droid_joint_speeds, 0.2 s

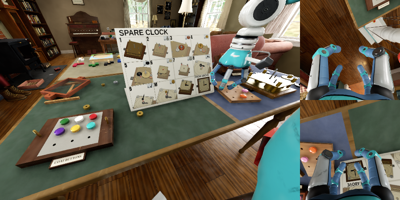R joints 29 112 -62 129 87 -51 18, 252 -484 86, -1 1 -100, 97 24 0, 35, tips 0 -24 123, 24 0 123, 0 25 123, -24 0 123. L joints 83 85 -55 116 -69 102 -36, 375 333 335, 0 0 -100, 0 -100 0, 61, tips 0 37 123, 37 0 123, 0 -37 123, -37 0 123. Torso joints 445. Base. Head -37 37. Camera 146 -52 272, 64 -48 -60, -60 -80 0

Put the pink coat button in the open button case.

[-0.22, 0.41, -0.31, -0.44, 0.63, 0.54, -1.04, 0.72, 0.000, 0.000, 0.000, 0.000, 0.000, 0.000, 0.000, 0.000, 0.000, 0.000, 0.000, 0.000, 0.00, 0.00, 0.00, 0.00, 0.00, 0.00, 0.00, 0.51, 0.000, 0.000, 0.000, 0.000, 0.000, 0.000, 0.000, 0.000, 0.000, 0.000, 0.000, 0.000, 0.000, 0.000, 0.000, 0.00, 0.00, 0.00]
